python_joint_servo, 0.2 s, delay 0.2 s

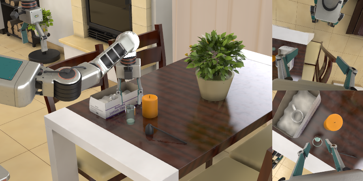R joints 77 50 -61 69 -142 116 -70, 661 -478 112, 7 7 -100, 72 -69 0, 63. L joints 119 2 -95 82 -100 109 -136, 492 -54 287, 0 0 -100, 0 100 0, 144. Torso joints 245. Camera -460 -1736 967, 61 66 -43, 73 -69 -3
right.servo_j([1.342, 0.880, -1.069, 1.210, -2.479, 2.028, -1.222])
right.gripper.move(0.063)
left.servo_j([2.082, 0.038, -1.658, 1.438, -1.748, 1.899, -2.370])
left.gripper.move(0.144)
torso.move(0.245)

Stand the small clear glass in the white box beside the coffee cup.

right.servo_j([1.267, 0.867, -1.051, 1.197, -2.464, 1.941, -1.189])
